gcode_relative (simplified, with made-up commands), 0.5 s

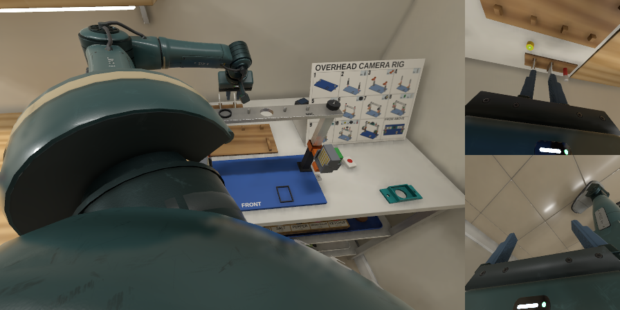R 137 -355 429, 0 -1 -100, -66 75 -1, 110. L 390 623 936, 19 46 -87, -91 41 2, 26. Base. Head 60 49. Camera 68 68 1327, 33 57 -75, 87 -50 0

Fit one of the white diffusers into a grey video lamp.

T2 G91 G1 X31.7 Y39.1 Z-7.0
